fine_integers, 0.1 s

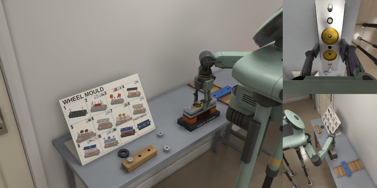R 524 -101 108, 0 0 -100, -100 0 0, 58. Base. Camera -223 896 865, 67 -54 -50, -62 -78 0
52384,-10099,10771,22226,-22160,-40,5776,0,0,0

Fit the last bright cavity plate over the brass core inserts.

52368,-10155,10510,22272,-22140,-35,4788,9,-2,-1
